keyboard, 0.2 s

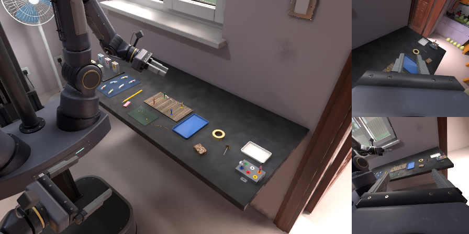R -209 491 376, 58 15 80, 75 27 -60, 110. L -53 502 904, 88 43 -19, -15 -13 -98, 31. Camera 1509, -1 63 77, 100 1 0

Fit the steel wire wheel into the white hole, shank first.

L> d28 f10 s36 k3 e4 j3
